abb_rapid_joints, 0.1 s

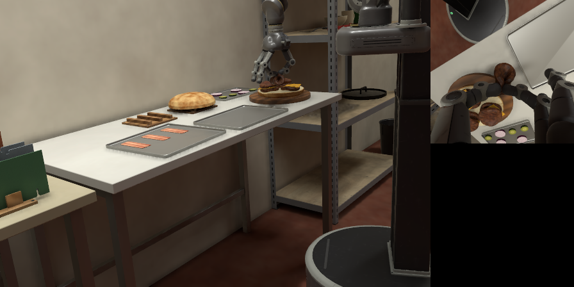R joints 24 24 0 133 -7 26 -65, 412 -153 983, 0 0 -100, 82 57 0, 0, tips 0 -14 157, 30 95 176, 0 9 159, -30 94 176. Torso joints 883. Base. Camera 98 1718 1252, 30 -91 -28, -95 -29 -8
MoveAbsJ [23.8,24.0,0.3,133.0,-6.8,26.4,-64.8], vmax, fine, tool0;
g_MoveTo 0.2;
Set_thumb [0.0,-14.2,157.4];
Set_index [30.3,94.8,176.1];
Set_middle [0.0,9.3,159.3];
Set_ring [-30.3,94.2,175.8];
Set_torso [883.0];
Set_base [0.0,0.0,0.0];

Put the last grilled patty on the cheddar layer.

MoveAbsJ [32.8,24.0,2.0,130.5,-9.2,29.4,-77.1], vmax, fine, tool0;
g_MoveTo 0.0;
Set_thumb [0.0,-8.1,154.1];
Set_index [30.3,95.4,175.9];
Set_middle [0.0,-1.5,154.1];
